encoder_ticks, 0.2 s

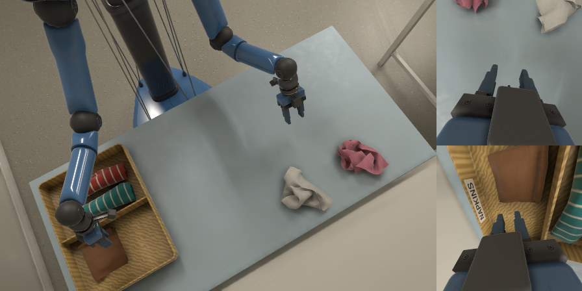R joints 26 40 68 8 -90 61, 674 -468 137, 34 0 -94, -94 -9 -34, 24. L joints 19 15 100 10 -86 -18, 601 357 101, 50 0 -86, -1 -100 0, 50. Torso joints 674. Base. Camera 932 -107 1318, -29 12 -95, 49 87 -4
2342,2506,2818,2142,1025,2738,24,2266,2216,3182,2158,1073,1843,50,674,0,0,2048

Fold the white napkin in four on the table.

2339,2477,2867,2148,1034,2705,24,2253,2214,3184,2139,1080,1834,47,674,0,0,2048
